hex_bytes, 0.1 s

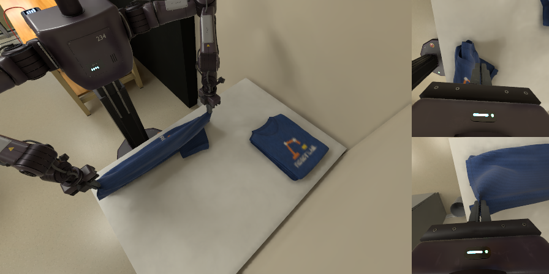R -451 779 259, 10 99 11, 75 -14 65, 3. L 20 778 664, 2 100 -3, 66 -3 -75, 3. Base. Camera 942, 0 84 54, 100 0 0

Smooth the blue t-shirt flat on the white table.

7917FD84F7FE831805FDD80586785483F7F8800FE3800800800
